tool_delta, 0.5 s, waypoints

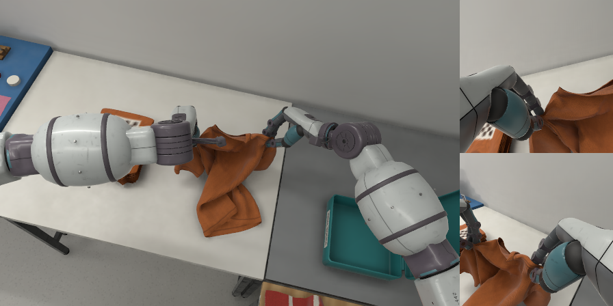R 169 812 483, -54 84 -8, -20 -4 98, 0, tips 21 52 151, 31 67 154, 6 66 153. L -45 826 486, 12 99 7, 17 5 -98, 0, tips 22 -52 151, 30 -70 154, 6 -66 151. Base. Camera 986, 6 88 47, 100 -7 0

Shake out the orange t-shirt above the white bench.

R503497496499500501500t504518493i498484493m500495498 L499500494500502505500t502481492i499516493m499501499
